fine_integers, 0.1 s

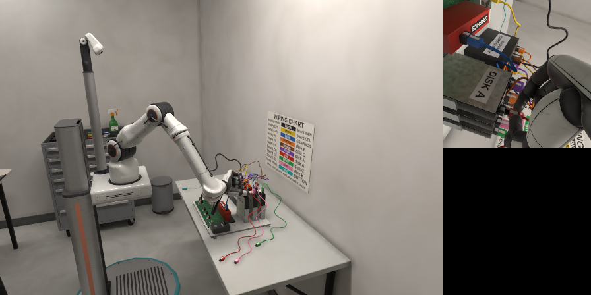R 642 -308 189, 94 2 -35, -1 100 5, 0, tips 25 50 155, 26 79 157, 9 64 89, -15 61 79, -31 59 72. Base. Camera 69 -1474 814, 34 90 -29, 94 -35 -1
64156,-30801,18923,246,19314,482,26,2451,5012,15483,2588,7948,15725,950,6387,8928,-1472,6072,7948,-3105,5895,7245,0,0,0

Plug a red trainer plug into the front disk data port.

64187,-30778,18615,259,19323,474,0,2682,6893,14576,2997,6167,14599,950,6396,8930,-1428,6056,7941,-3032,5885,7255,0,-5,0
